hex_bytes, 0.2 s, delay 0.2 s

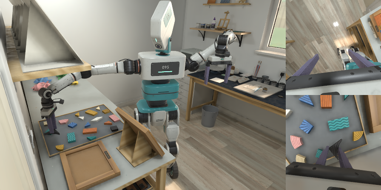R -584 728 1060, 0 100 -1, 5 -1 -100, 39. L 471 422 1158, 0 100 0, -98 0 -19, 128. Base. Camera 804, 0 41 91, 100 -1 0

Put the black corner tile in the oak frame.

7FF7FE7EF800800800C94800800800800800800000800800800
